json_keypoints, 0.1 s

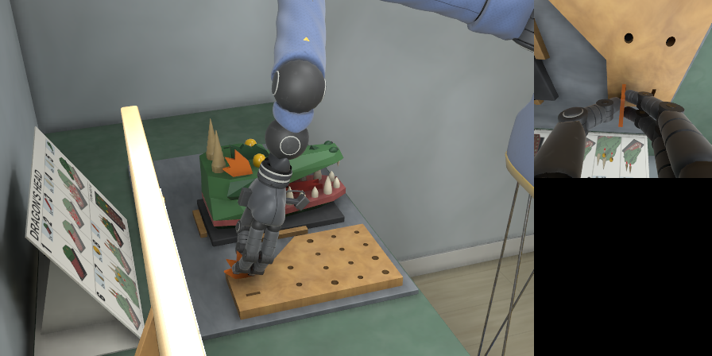R 801 91 66, 33 5 -94, -15 99 0, 1, tips 0 -13 176, 15 10 178, -15 10 178. Base. Camera 870 1090 809, -10 -87 -49, -99 13 -3
{"arm": {"points": [760.7, 84.4, 179.0, 802.2, 80.5, 66.0, 799.2, 100.9, 66.1], "thumb": [0.0, -13.1, 175.9], "index": [15.2, 10.4, 178.0], "middle": [-15.2, 9.8, 177.7]}, "base": [0.0, 0.0, 0.000]}

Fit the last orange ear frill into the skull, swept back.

{"arm": {"points": [760.3, 83.5, 184.7, 801.9, 79.8, 71.7, 798.9, 99.6, 71.8], "thumb": [0.0, 2.5, 168.1], "index": [15.2, -2.9, 171.7], "middle": [-15.2, -3.2, 172.7]}, "base": [0.0, 0.1, 0.000]}
